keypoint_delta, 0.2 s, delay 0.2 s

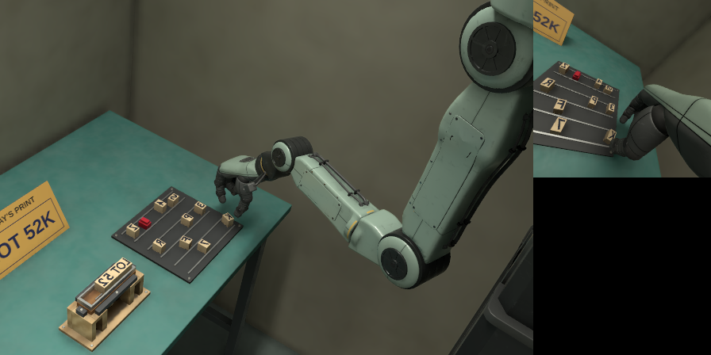R 93 966 1066, 0 100 0, -69 0 73, 21, tips 20 28 149, 20 85 150, 8 53 89, -13 48 80. Camera 1038, 12 63 77, 98 -18 0

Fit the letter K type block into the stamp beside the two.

R499505499501500501501500501t500500500i500500500m500500500r500500500
